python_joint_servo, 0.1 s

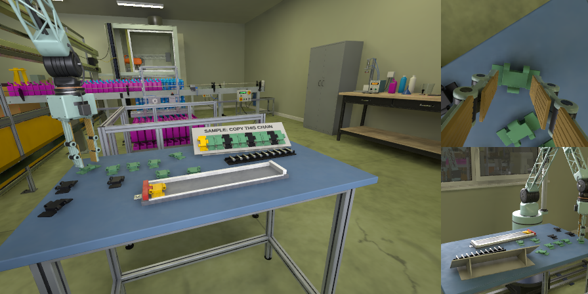R joints 3 31 112 0 37 125, 720 -36 49, 0 0 -100, 79 -62 0, 52. Torso joints 27. Camera -152 -304 324, 91 -29 -31, -31 -95 -3
arm.servo_j([0.052, 0.544, 1.959, -0.002, 0.641, 2.185])
arm.gripper.move(0.052)
torso.move(0.027)

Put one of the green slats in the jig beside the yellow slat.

arm.servo_j([0.050, 0.562, 1.967, -0.003, 0.614, 2.192])
